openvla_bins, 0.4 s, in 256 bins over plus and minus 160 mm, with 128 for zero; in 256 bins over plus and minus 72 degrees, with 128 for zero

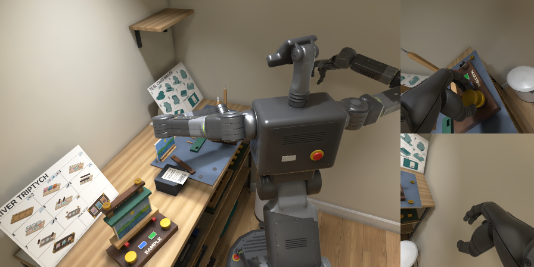R 590 -283 1461, -1 63 78, -30 -74 60, 46, tips 15 16 124, 24 77 125, 7 78 126, -10 40 66, -21 39 60. L 173 -28 1565, 8 71 70, -38 67 -64, 34, tips 15 -22 124, 24 -70 125, 7 -73 125, -10 -43 56, -22 -42 50. Base. Camera 1860, -7 -80 -59

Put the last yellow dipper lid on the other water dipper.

128 128 128 128 128 128 123 128 128 128 128 128 128 128 128 128 128 128 128 128 128 128 156 79 175 128 95 101 53 128 128 128 128 128 128 128 128 128 128 128 128 128 128 128 128 128 128
